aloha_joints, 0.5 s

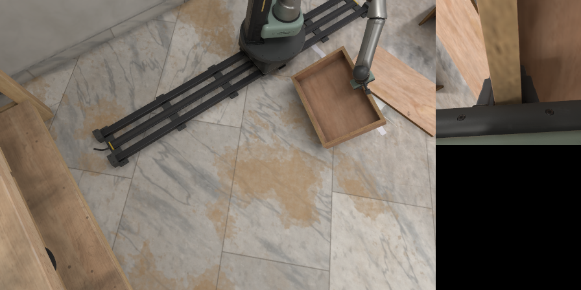R joints 30 66 -45 94 -84 -66 -43, 433 -457 273, 55 10 -83, -81 -15 -56, 21. Torso joints 10. Base. Camera -533 -1158 1586, 6 32 -95, 99 -13 3
[0.520, 1.157, -0.780, 1.644, -1.471, -1.156, -0.744, 0.19, 0.010, 0.000, 0.000, 0.000]

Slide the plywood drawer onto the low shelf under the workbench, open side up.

[0.561, 1.078, -0.903, 1.713, -1.638, -1.262, -0.801, 0.00, 0.012, 0.000, 0.000, 0.000]
